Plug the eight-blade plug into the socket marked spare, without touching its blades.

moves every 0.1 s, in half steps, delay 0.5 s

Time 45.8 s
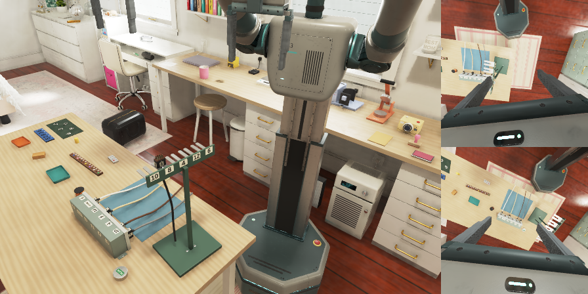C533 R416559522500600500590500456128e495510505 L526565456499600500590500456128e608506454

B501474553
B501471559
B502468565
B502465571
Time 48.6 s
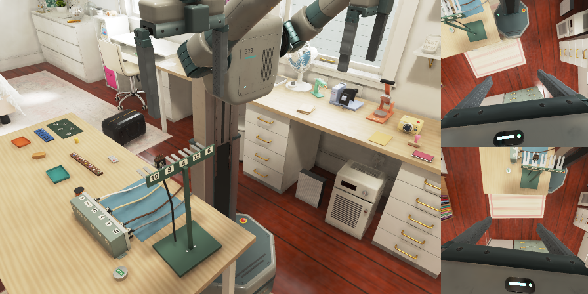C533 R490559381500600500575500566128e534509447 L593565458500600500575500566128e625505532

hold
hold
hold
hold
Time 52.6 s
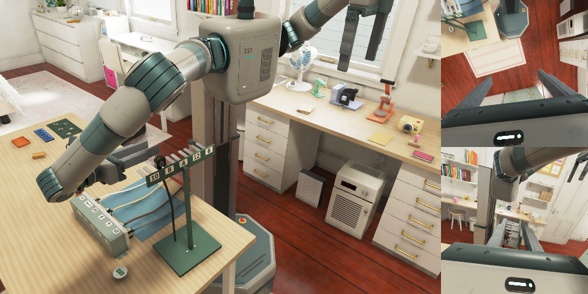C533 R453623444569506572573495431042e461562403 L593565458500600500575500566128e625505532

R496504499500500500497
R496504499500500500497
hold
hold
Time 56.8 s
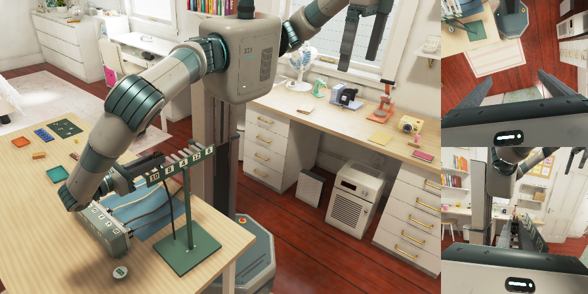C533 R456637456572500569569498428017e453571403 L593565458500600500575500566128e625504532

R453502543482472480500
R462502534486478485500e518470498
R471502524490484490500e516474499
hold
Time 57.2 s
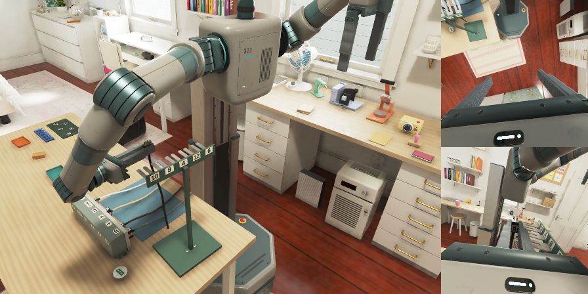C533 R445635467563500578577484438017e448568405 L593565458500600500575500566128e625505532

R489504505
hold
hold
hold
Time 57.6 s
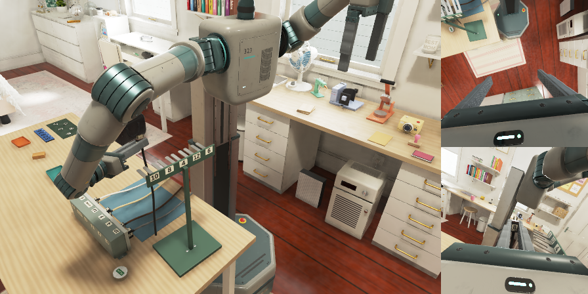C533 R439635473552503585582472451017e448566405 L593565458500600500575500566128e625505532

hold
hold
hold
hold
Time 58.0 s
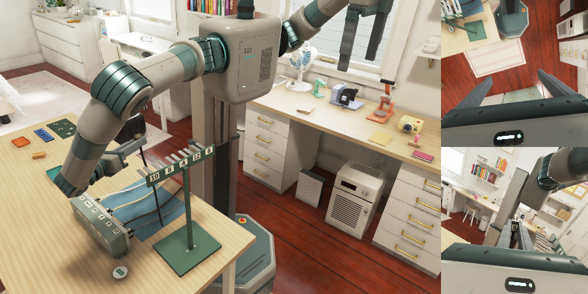C533 R438635474551503586583471452017e448565405 L593565458500600500575500566128e625505532

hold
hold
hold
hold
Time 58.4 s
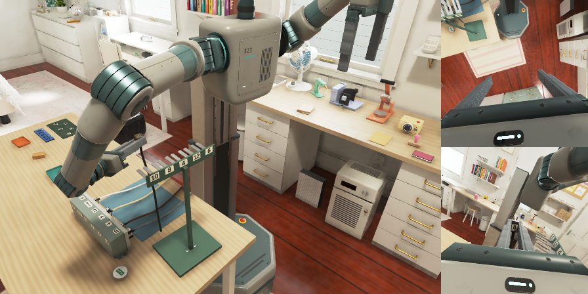C533 R438635474551503586583471452017e448565405 L593565458500600500575500566128e625505532

hold
hold
hold
hold
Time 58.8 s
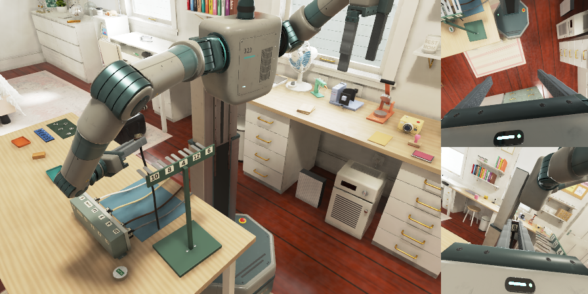C533 R438635474551503586583471452017e448565405 L593565458500600500575500566128e625505532

hold
hold
hold
hold
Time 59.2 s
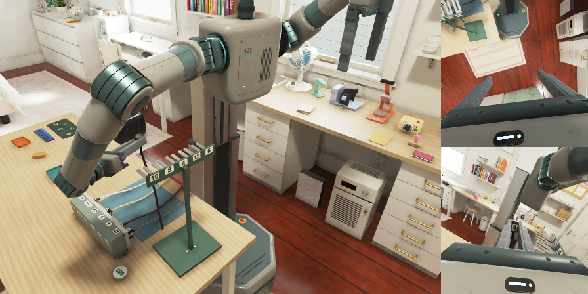C533 R438635474551503586583471452017e448565405 L593565458500600500575500566128e625505532

hold
hold
hold
hold
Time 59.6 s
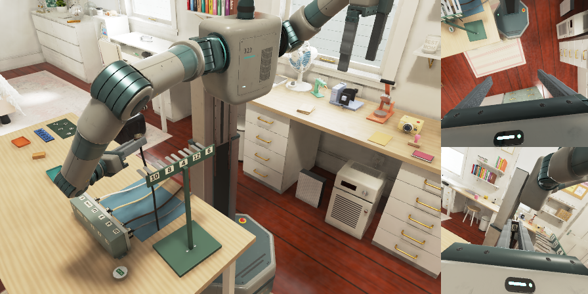C533 R438635474551503586583471452017e448565405 L593565458500600500575500566128e625505532

hold
hold
hold
hold
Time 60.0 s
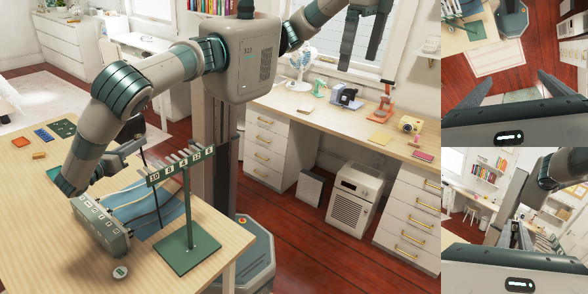C533 R438635474551503586583471452017e448565405 L593565458500600500575500566128e625505532

hold
hold
R484506509496494495500
R472508520491486489500
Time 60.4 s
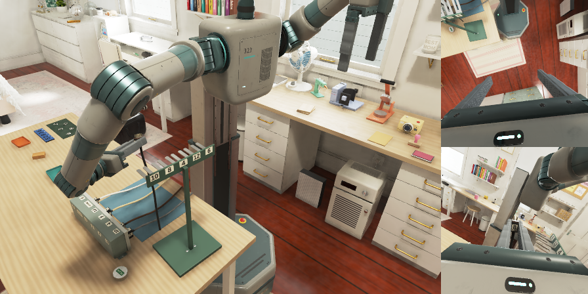C533 R438635474551503586583471452017e448565405 L593565458500600500575500566128e625505532

R458510532485476483500e512472501
R447514541479470478500
R439516546475466476500
R436518548474464475500
R433518548474462475500e518454502
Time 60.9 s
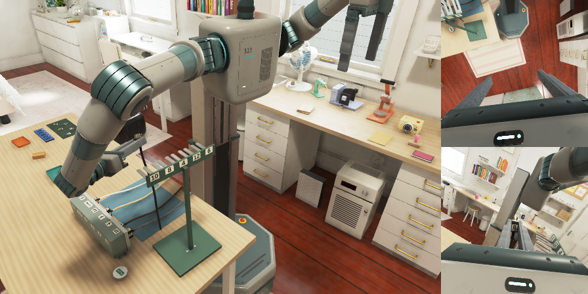C533 R437635475549504587583470454017e448565405 L593565458500600500575500566128e625505532

R434518547472462474500e510452507
R432518546472462474500e513452506
R432518546473462472500e509450508
R433518544473460472500
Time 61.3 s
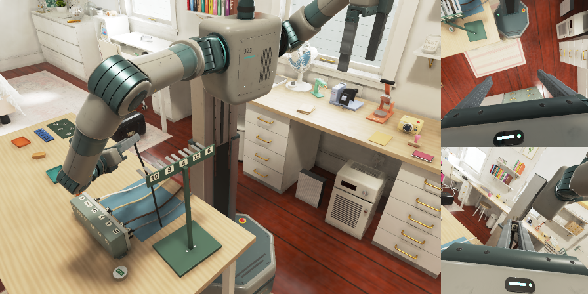C533 R428637482534510594585453474017e447562406 L593565458500600500575500566128e625505532

R437520542472460474500
R440520539474462475500
R442520538474462475500
R443518536474462475500
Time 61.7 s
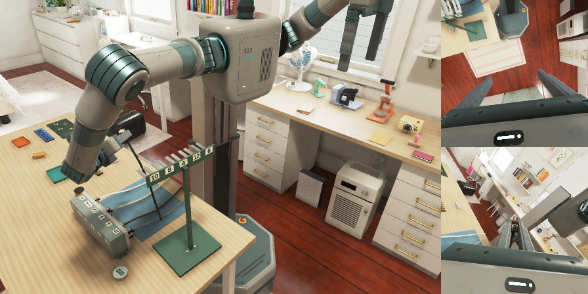C533 R418640490516520597579439500017e446556407 L593565458500600500575500566128e625505532

R445518535472462474500e500450517
R445520535472462474500
R446522533472462474500
R448524530474462475500
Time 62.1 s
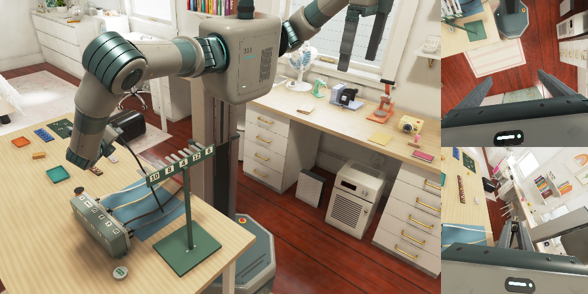C533 R408642497500533594567430525017e445551409 L593565458500600500575500566128e625505532

R450528526475462473500
R455536523475462473500
R458544519475462473500
R464552514472462474500
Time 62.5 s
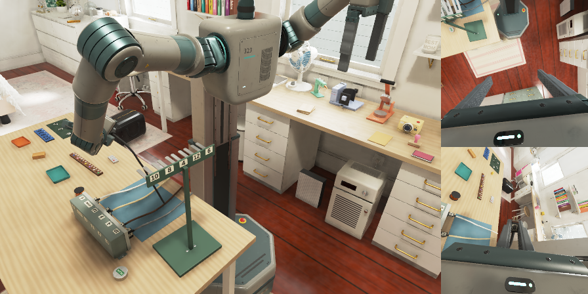C533 R400645503487548586548427548017e442545412 L593565458500600500575500566128e625505532

R467560509472462474500
R472566505472462474500
R476574503474464475500
R480582498474464475500
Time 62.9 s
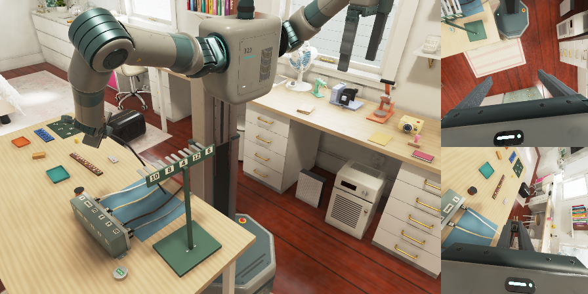C533 R393650507478563575525430566017e437542415 L593565458500600500575500566128e625505532

R483590496472464474500
R487594491472462474500e449582511
R490598490472462474500e441580518
R491598489472462474500e436580529
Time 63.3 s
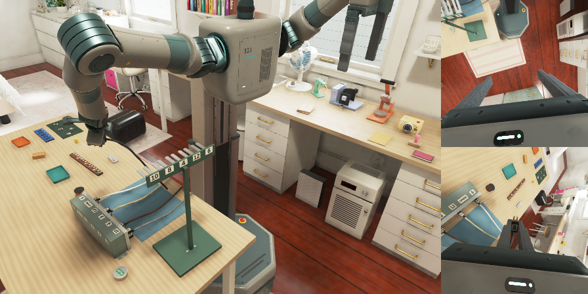C533 R389658508474575561503437578017e431545417 L593565458500600500575500566128e625505532

R492600490472464474500
R492600490472464474500
R492600490472462474500
R494602488472462474500
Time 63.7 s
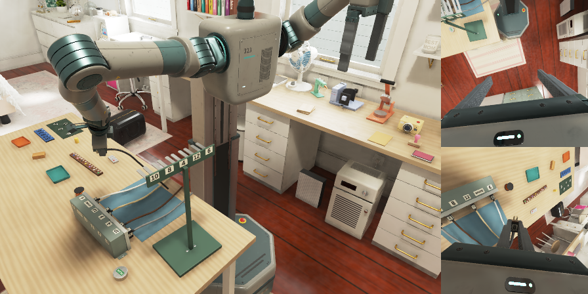C533 R387674507476588542474453584017e420559420 L593565458500600500575500566128e625505532

R495608487472462474500
R496618485472464474500
R494626481475466476500
R489630480480474479500
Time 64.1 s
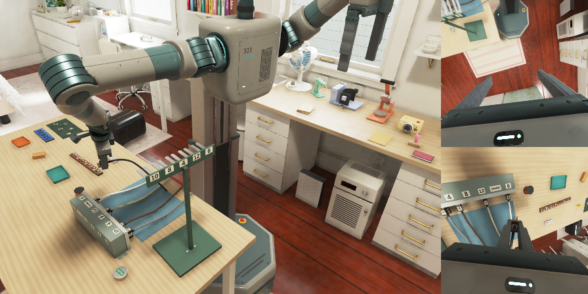C533 R386688506482595526454468583017e411568425 L593565458500600500575500566128e625505532

R484628477486482485500
R481614478491490492500
R482598480
R485578483
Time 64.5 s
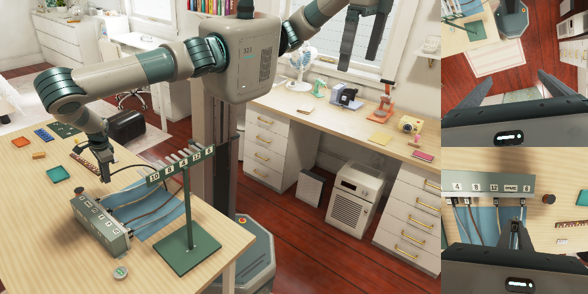C533 R385708504494600507432491573017e396583439 L593565458500600500575500566128e625505532

R486560488
R490538490
hold
hold
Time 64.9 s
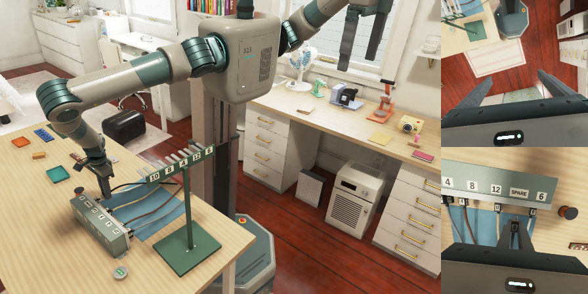C533 R383727500501600500426500567017e390594449 L593565458500600500575500566128e625505532

hold
hold
R496504499498500503500
R493506495493500507500
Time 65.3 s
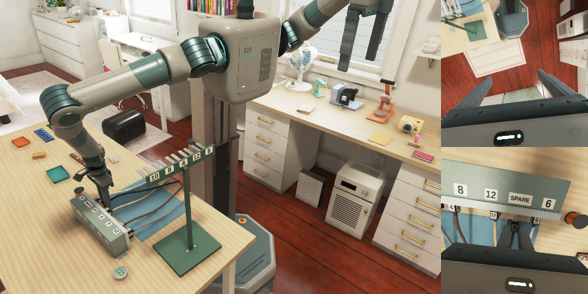C533 R382734498500600500426500567017e389598452 L593565458500600500575500566128e625505532

R492506494488500511500
R488506492484500516500
R487506491480500518500
R487506491480500518500
R487506491485500514500
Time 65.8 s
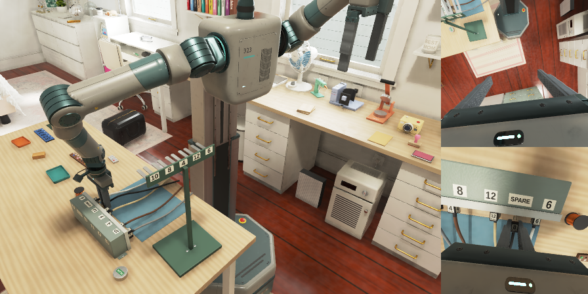C533 R382734498499600499426500567017e389598452 L593565458500600500575500566128e625505532

R488504492
R488504492
R488504492
R491504492
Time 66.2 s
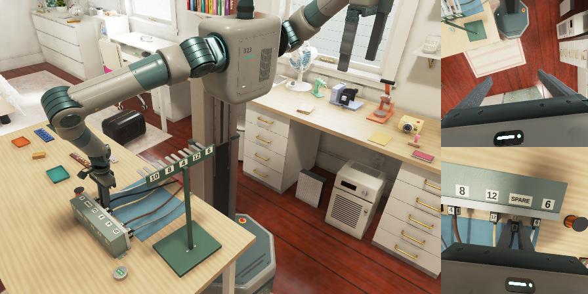C533 R380735497491599490426500567017e388600453 L593565458500600500575500566128e625505532

R491504492
R490504493
R488504492
R490504493
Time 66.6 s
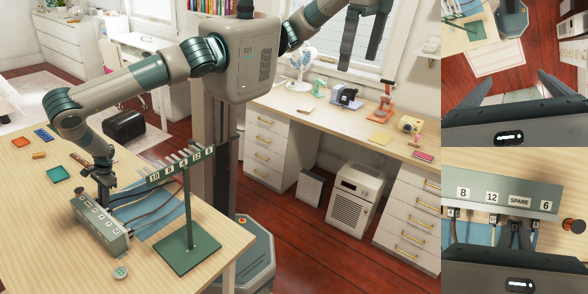C533 R379735495486598486426499567017e387601455 L593565458500600500575500566128e625505532

hold
hold
R490504490
R485504487498500503500
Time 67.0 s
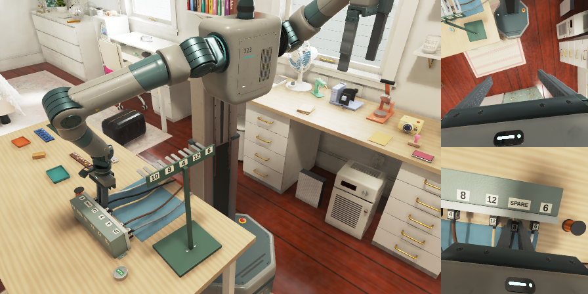C533 R378735495487598486426500567017e388601455 L593565458500600500575500566128e625505532

R482504483
R479504481
R476504479
R475504476
R472504474495500504500
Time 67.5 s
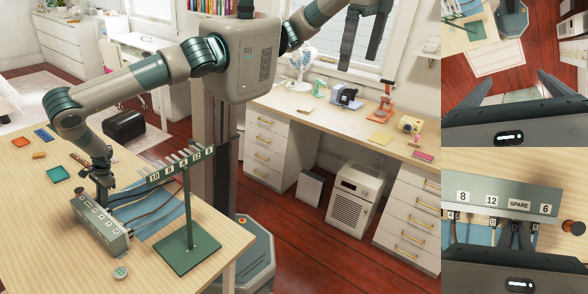C533 R378735494486598486426499567017e388601454 L593565458500600500575500566128e625505531

R470504470
hold
hold
hold
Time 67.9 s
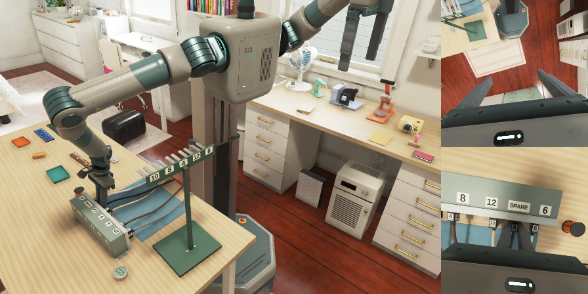C533 R378735494487598487426499568017e388600454 L593565458500600499575501566128e625505531

hold
hold
R482504483
R488504489495500504500
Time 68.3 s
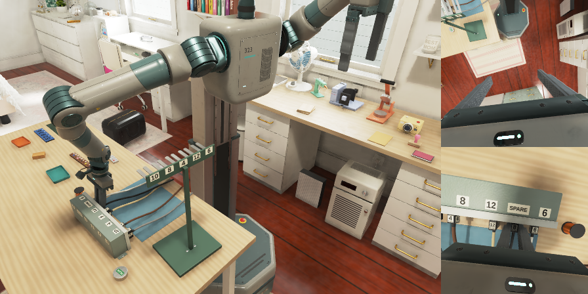C533 R377735493487598487426500568017e388600454 L593565458500600499575501566128e625505531

R495506497498500503500
R501506503499500502500
R502506504
hold
hold
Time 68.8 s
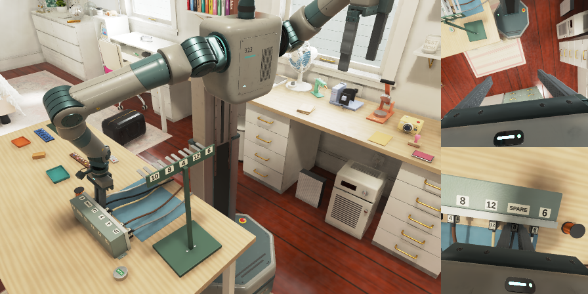C533 R377735493487598487426500568017e388600454 L593565458500600500575500566128e624505531

hold
R499506502500500500510
R496506499500500500517
hold
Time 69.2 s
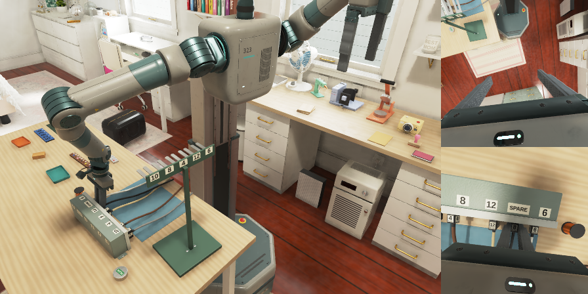C533 R377735493487598486426499567017e388600454 L593565457500600500575500566128e625505531

R495502497
R501490503
R504474508
R510454514
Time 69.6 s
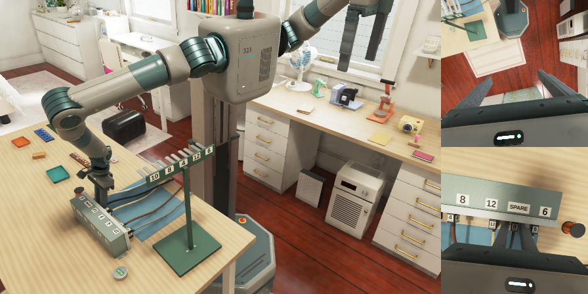C533 R377735494486598486426499568034e388601454 L593565458500600500575500566128e625505532

R515436517
R519414522
R521396526
R522390528
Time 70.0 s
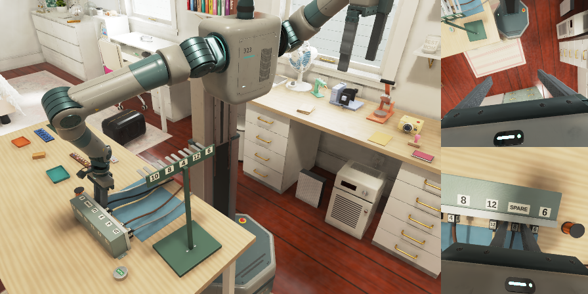C533 R377733494486598486426499568034e388599453 L593565458500600500575500566128e625505532

R521394526
R517412521
R510432517
R505460511
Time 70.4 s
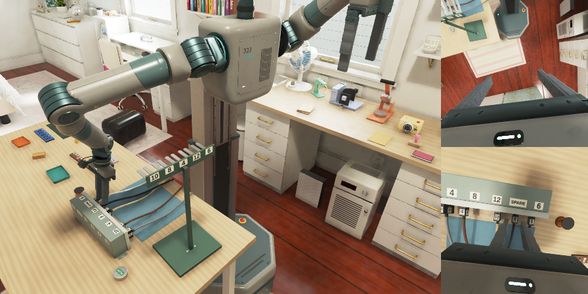C533 R381720497486598486426499567034e390593448 L593565458500600500575500566128e625505532

hold
R499496502
hold
hold
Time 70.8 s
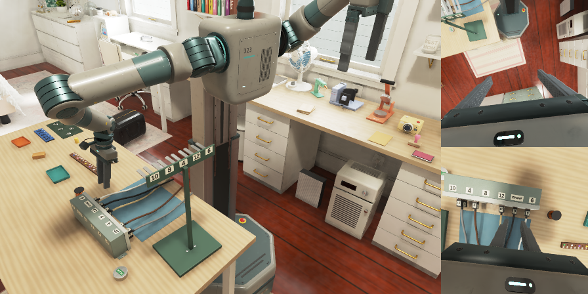C533 R384704501486598486426499568034e393586443 L593565458500600500575500566128e625505532

hold
hold
hold
R498504503
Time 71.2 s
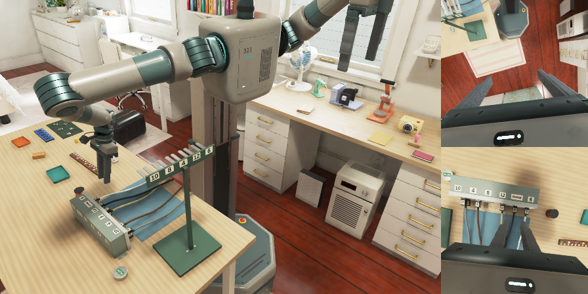C533 R384701502486598486426499568034e393585442 L593565458500600500575500566128e625505532

hold
hold
hold
hold
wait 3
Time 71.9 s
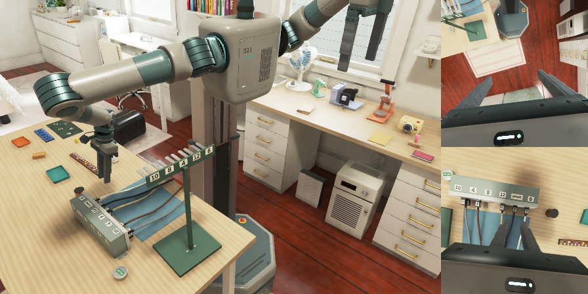C533 R385701502486598486426499567034e393585443 L593565458500600500575500566128e625505532

hold
hold
hold
hold
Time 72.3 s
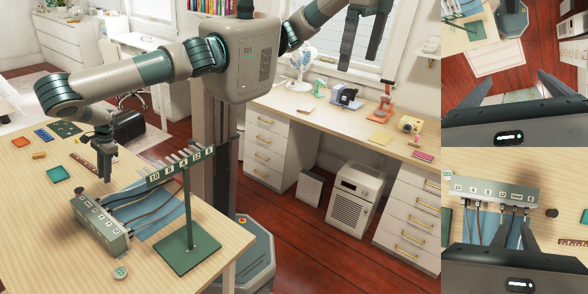C533 R385701502486598486426499568034e393585443 L593565458500600500575500566128e625505532

hold
hold
hold
hold
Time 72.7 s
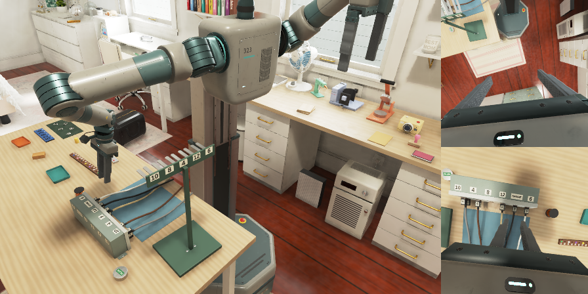C533 R385701502486598486426499568034e393585443 L593565458500600500575500566128e625505532

done
